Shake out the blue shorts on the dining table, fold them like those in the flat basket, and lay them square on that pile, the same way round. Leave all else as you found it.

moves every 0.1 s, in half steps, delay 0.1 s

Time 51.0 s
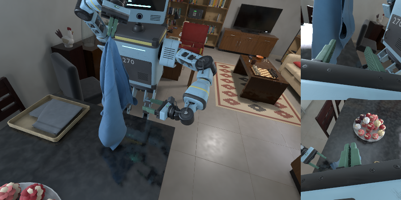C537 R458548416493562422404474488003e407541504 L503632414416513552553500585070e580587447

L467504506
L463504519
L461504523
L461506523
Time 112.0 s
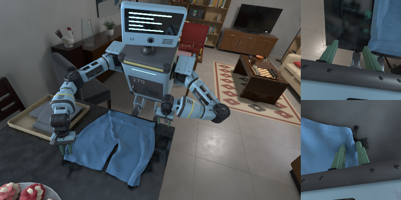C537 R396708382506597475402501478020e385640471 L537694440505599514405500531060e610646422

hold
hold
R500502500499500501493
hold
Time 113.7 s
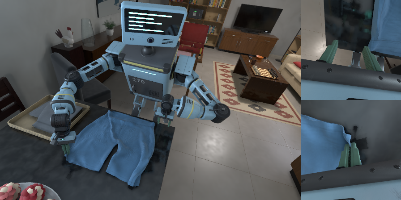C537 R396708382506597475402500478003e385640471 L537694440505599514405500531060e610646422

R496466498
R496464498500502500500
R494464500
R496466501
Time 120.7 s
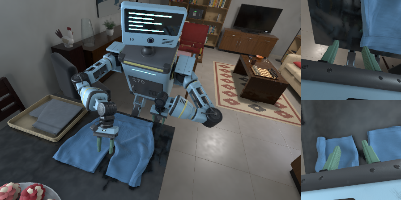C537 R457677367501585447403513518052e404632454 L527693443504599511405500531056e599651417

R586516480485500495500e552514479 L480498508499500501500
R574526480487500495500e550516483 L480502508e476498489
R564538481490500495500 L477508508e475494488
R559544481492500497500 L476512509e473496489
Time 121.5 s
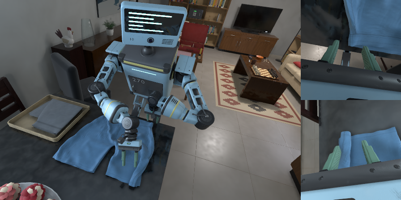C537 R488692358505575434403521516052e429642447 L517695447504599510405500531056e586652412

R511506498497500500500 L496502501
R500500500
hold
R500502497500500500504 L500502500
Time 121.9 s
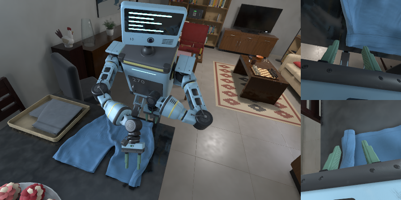C537 R490694357505574433403521515052e434644447 L516696447504599510405500531056e584652412

R505508490 L499508499
R508514482 L497516500
R508518479497498500500 L497518500
R511518479 L497518500
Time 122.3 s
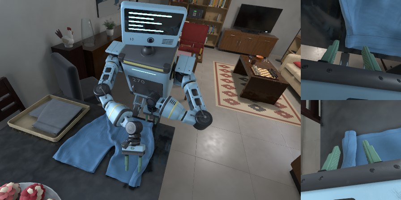C537 R492696354506574433403521515056e437644447 L516698448503599510405500531056e584653413

R509520478 L497518500
R511518479 L497520500
R505520485 L499522501
R500520489499500501500 L499522501
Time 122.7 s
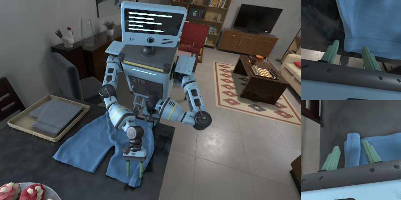C537 R494700349506573432403521514056e445645447 L515703447503599510405500531056e584656414

R497522491 L499522499
R500522492 L500520500
R500514494 L500512500
L500504500
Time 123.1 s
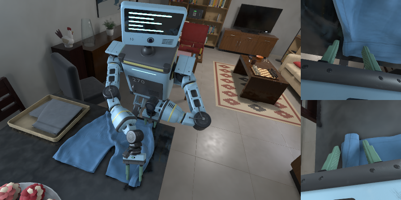C537 R493705347506573432403521514056e450647448 L515707448503599510405500531056e585658415

hold
hold
R499502501
R499506501500500500488
hold
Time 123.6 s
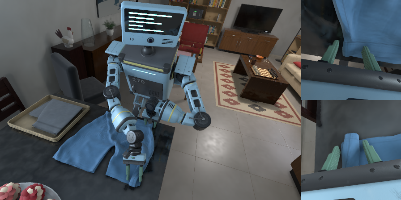C537 R493705347506573432403521514056e450647448 L515707448503599510405500531056e585658415

hold
hold
R500500500500500500490
R500500500500500500490
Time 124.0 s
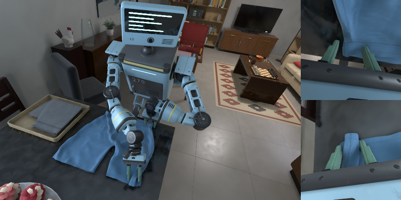C537 R493706347506573432403521514037e450647448 L515707448503599510405500531056e585658415

R500500500500500500497
hold
hold
hold
R500500500500500500490
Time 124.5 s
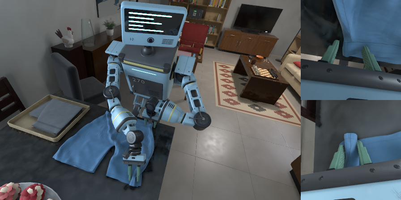C537 R493706347506573432403521514031e450647448 L515707447503599510405500531056e585658415

R500502500
R500502500500500500497
hold
R500500500500500500491
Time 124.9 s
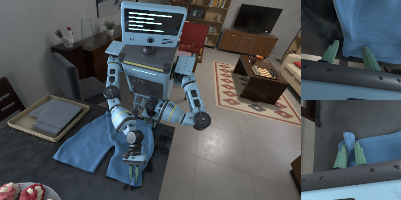C537 R493706347506573432403521514018e451647448 L515707447503599510405500531056e585658415

R500500500500500500491
R500500500500500500495
hold
hold
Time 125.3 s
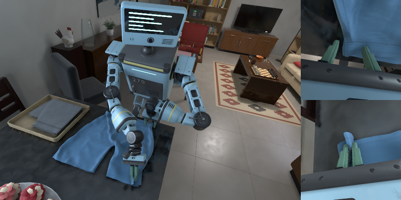C537 R493706347506573432403521514005e451647448 L515707447503599510405500531056e585658415

hold
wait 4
L500502500
L500506500
L500510500
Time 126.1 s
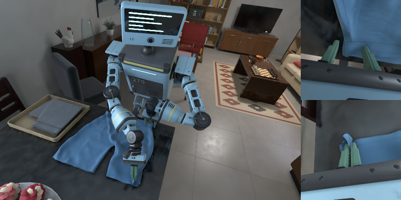C537 R493706347506572431403521514003e450647448 L515707448503599510405500531056e585658415

L500510500
L500508500
L501508501
L501506501
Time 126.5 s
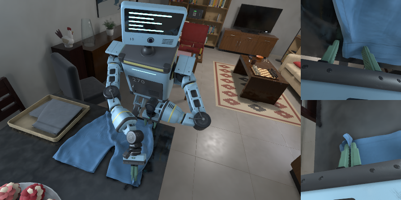C537 R493706347506572431403521514003e450647448 L515709448503599510405500531056e585659416

hold
L500504500501500499495
L499504501
L499504501500500497495
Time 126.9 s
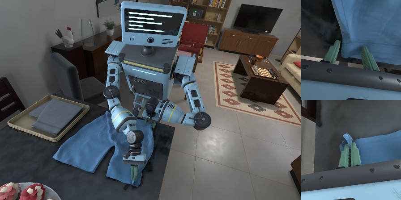C537 R493706348506572431403521514003e450647448 L514709448502599510405499531051e586659416

L499504501
L497504500499500499495
L496504501
L497504500501500499495
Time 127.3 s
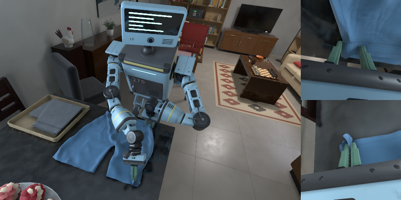C537 R493706347506572431403521514003e450647448 L514709448503600510405499532041e585659416

L499504501501500499500
L499504501499500499495
L496506501
L496504501501500499495
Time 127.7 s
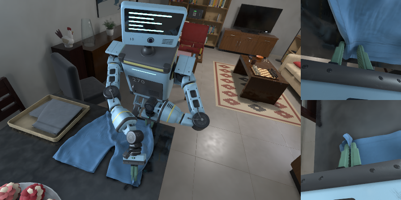C537 R493706347506572431403521514003e450647448 L513709448503600509405500532031e584659415

hold
L499504501500500500495
L496504501
L497504503500500497494
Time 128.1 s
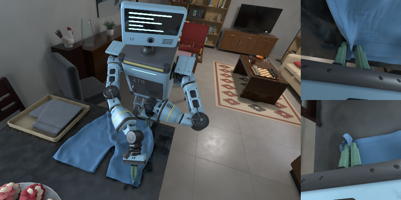C537 R493706347506572431403521514003e450647448 L512709448502599510405499532021e583660415

L497504503
L496504501500500500492
L496504501500500500492
L499506501
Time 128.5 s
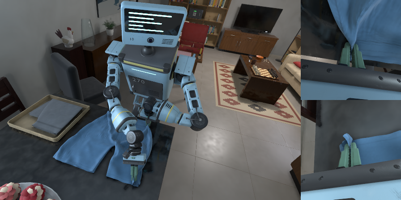C537 R493706348506572431403521514003e450647448 L511709449503599510405499532006e581660415

hold
hold
L500504500
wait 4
R497482500 L499494501
R497462503 L499484501
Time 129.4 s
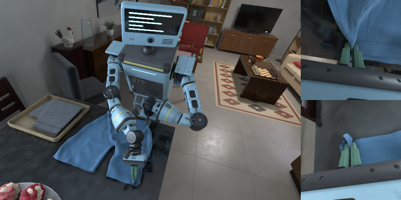C537 R493706348506573431403521514003e450647448 L511708449503599510405500532006e581660415

R499450501 L497478500
R500450503 L497476500
R500450503 L497476500
R497452506 L497476500
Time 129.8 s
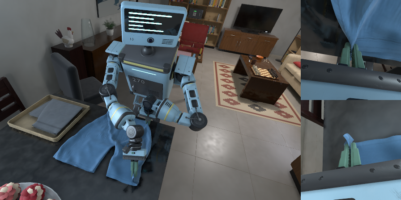C537 R493695348506573431403521514003e445643446 L510704449503599510405500532006e579659414

R493454504 L493476501503498500500
R489456505 L489476502
R486456508500502500500 L486476502500500503500e485484490
R486456508 L486476502e485476484
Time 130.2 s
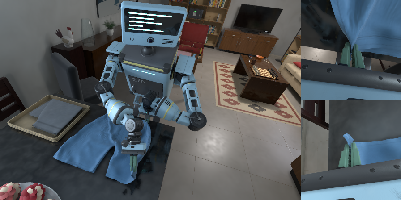C537 R491685349505573431403521514003e440639445 L509698449503599511405499531006e577657413

R484454507501502499500 L486476502501500501500e485474484
R484456507 L486476502503500503500e485476487
R486454508500502500500 L487476501e488482490
R483456508500504500500 L486476502500500503500e485488492
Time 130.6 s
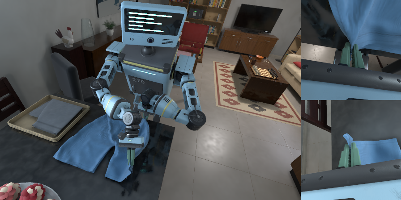C537 R488675351505573432404521516003e434634445 L505693449501599511405497531006e574651409

R476460509500504500500 L479476504501500504500
R464466512501504501500 L473476503503500506500
R457468513501504501500 L472474505503500506500
R457466513501506501500 L470474506503500506500
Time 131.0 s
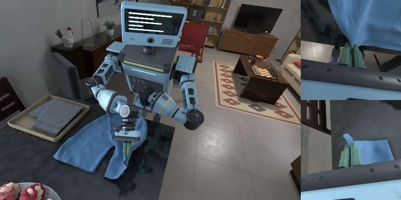C537 R481666354502573432404521519003e428630445 L501688450497599512405494531006e570649408

R460466513 L470476506501500507500
R460466513500504503500 L472476505503500509500
R459466514499506501500 L472474505504500507500
R459468514500506500500e466480510 L470476506503500506500
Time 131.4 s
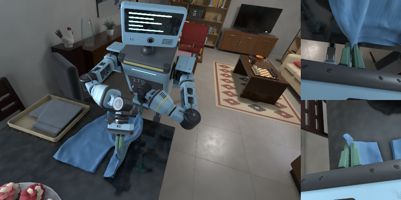C537 R472658357499573432404519522003e419627447 L494682451492599514406488531006e564648407

R456478514e464484512 L469482507501500507500
R454486513500504500500e461490514 L467488509501500507500
R453492511 L467492506501500504500
R453490511500504500500 L467490506501500504500
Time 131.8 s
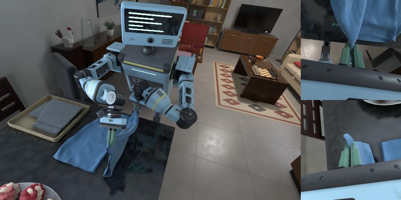C537 R463654360497573432405520525003e411624450 L487679453488598515406483531006e559647407

R453490514 L469490507503500506500
R453492514501504499500 L467490509503500506500
R451492513501504499500 L467490509503500506500
R451492513500504500500 L467490506501500507500
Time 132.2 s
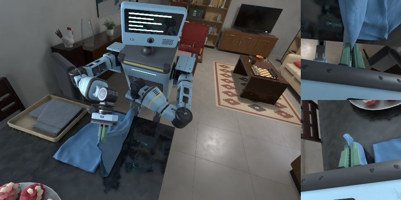C537 R452652363495573432406520528003e403623454 L480676455484597517407480530006e552647408

R454492513499504499500 L467492506
R459492511499504499500 L470492506501500504500
R474494508 L481494506
R491498503
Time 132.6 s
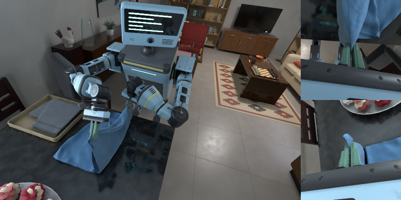C537 R442650365494573431407521530003e396623458 L473675456481596518408476530006e547646408

R500500500
hold
L500500500
hold
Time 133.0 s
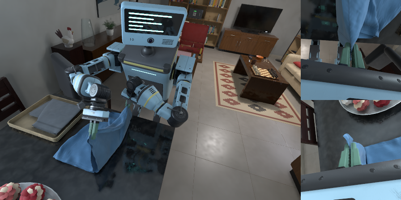C537 R442650366494573432407521530003e395623459 L473675456481596518408476530006e546646409

hold
hold
hold
hold
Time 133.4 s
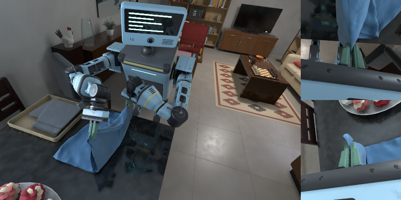C537 R442650366494573432407521530003e395623459 L473675456481596518408476530006e546646409

hold
hold
hold
hold
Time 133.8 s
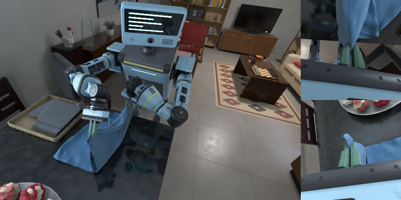C537 R442650366494573432407521530003e395623459 L473675456481596518408476530006e546646409

hold
hold
hold
hold
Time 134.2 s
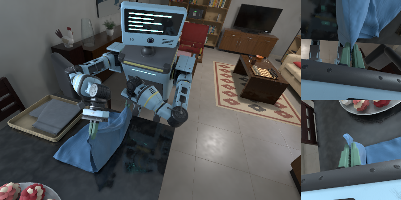C537 R442650366494573432407521530003e395623459 L473675456481596518408476530006e546646409

hold
hold
hold
hold
R470508509500502497500 L471506508500500503500
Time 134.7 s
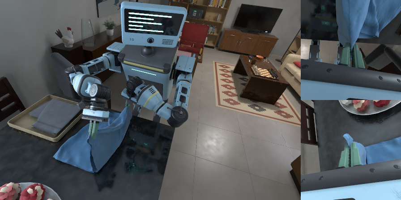C537 R442650366494573432407521530003e395623459 L473675456481596518408476530006e546646409

R440518518500502494500 L446514515501500504500
R426522520499500493500 L433516519501500504500
R429520520497500494500e450512549 L437516518501500504500
R440528518497500494500e459512544 L451518515
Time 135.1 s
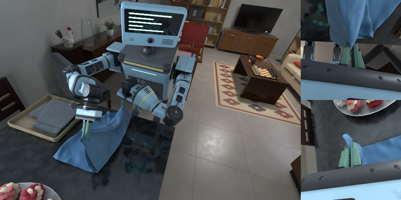C537 R432653369496573431408524531003e388626465 L463677459478596518408474530006e539648411

R450538514499500496500 L463520510
R451544513499502496500 L469522507499500501500
R449540513499502496500 L470520509
R450542514499500496500 L470520509
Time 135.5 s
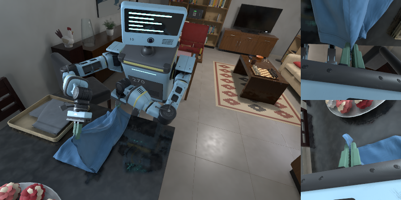C537 R420661372498572430409528531003e380630474 L454681461477596519409472530006e532649415

R451542513499500496500 L470522509
R453548511497500494500 L473524509500500500500
R453552511497500494500 L474524508
R453556514497500494500 L476526509
